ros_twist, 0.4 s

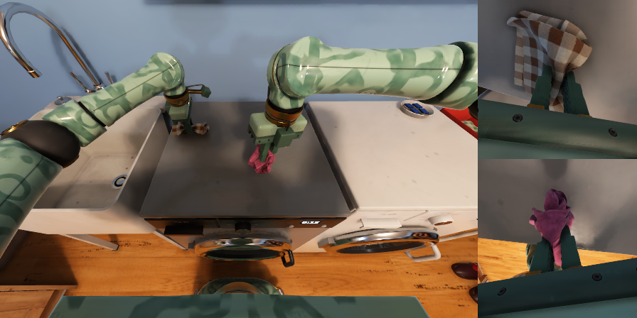R 434 -70 976, -3 10 -99, 29 -95 -10, 10. L 623 180 908, 11 -1 -99, -99 -6 -11, 16. Base. Head 0 52. Camera 171 0 1296, 62 0 -79, 0 -100 0

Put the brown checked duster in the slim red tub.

right_twist: {linear: {x: 0.000, y: 0.000, z: 0.000}, angular: {x: 0.00, y: 0.00, z: 0.00}}
right_gripper: {position: 0.006}
left_twist: {linear: {x: 0.011, y: -0.005, z: 0.040}, angular: {x: 0.00, y: 0.03, z: 0.00}}
left_gripper: {position: 0.009}
cmd_vel: {linear: {x: 0.000, y: 0.000}, angular: {z: 0.000}}
head: {pan: 0.00, tilt: 0.00}
